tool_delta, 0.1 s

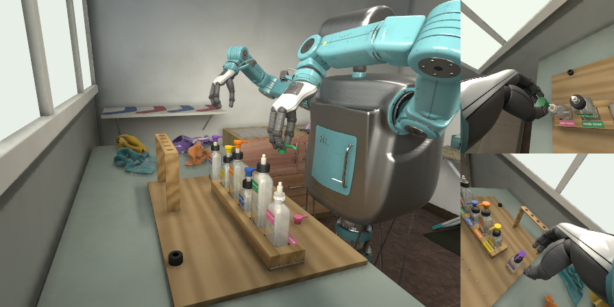R -19 135 1144, 12 98 -16, -79 0 -61, 44, tips 15 17 124, 24 77 125, 6 76 126. L 125 161 649, 0 100 0, 64 0 77, 18, tips 15 -31 124, 24 -64 125, 6 -63 125. Base. Camera 447, 0 28 96, 100 -2 0

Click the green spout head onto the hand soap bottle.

R500500500500500500499t500500500m500500500 L515503491500500481485t501483495i499508498m500509496 B500500500
